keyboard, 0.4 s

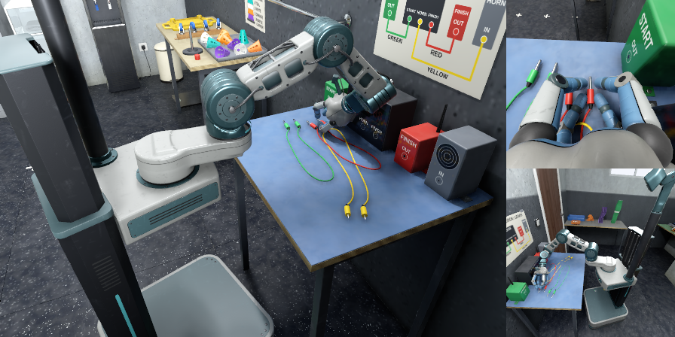R 229 588 1116, -33 64 69, 83 54 -11, 23, tips 0 -21 158, 22 0 157, 0 22 157, -22 0 157. Base. Camera 614, -2 58 81, 100 4 0

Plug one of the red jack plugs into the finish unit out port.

> d1 f4 w1 x7 thumb 0 9 0 index -7 0 0 middle 0 1 1 ring -1 0 1
